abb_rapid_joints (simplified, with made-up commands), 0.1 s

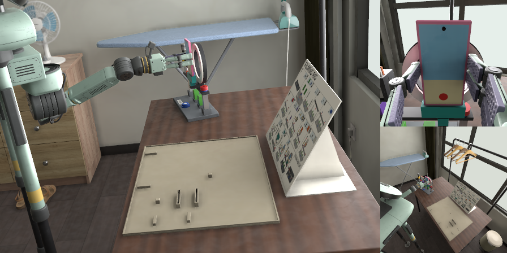R joints -89 66 78 130 148 31 -41, 795 103 1024, 97 -25 1, -25 -97 0, 67. Torso joints 604. Base. Camera -23 -1596 1497, 39 84 -38, 88 -46 -11
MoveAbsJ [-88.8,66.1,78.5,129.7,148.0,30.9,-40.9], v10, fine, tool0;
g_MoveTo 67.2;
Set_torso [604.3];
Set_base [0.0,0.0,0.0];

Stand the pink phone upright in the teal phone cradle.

MoveAbsJ [-89.0,65.6,78.8,129.6,148.2,30.6,-40.5], v40, fine, tool0;
g_MoveTo 57.2;
